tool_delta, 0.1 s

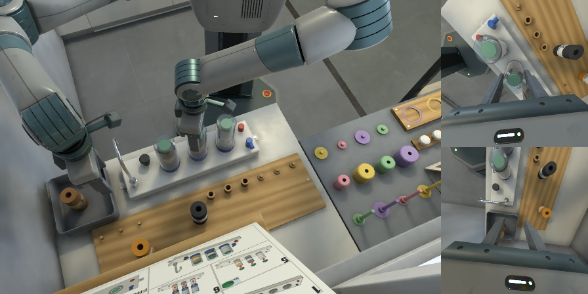R -261 722 263, 0 100 0, 37 0 -93, 55. L -55 825 422, -1 100 0, -13 0 -99, 58. Base. Camera 964, 1 90 43, 100 -1 0

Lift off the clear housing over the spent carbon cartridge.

R500500499500500500500 L500499500501501512488 B500500500
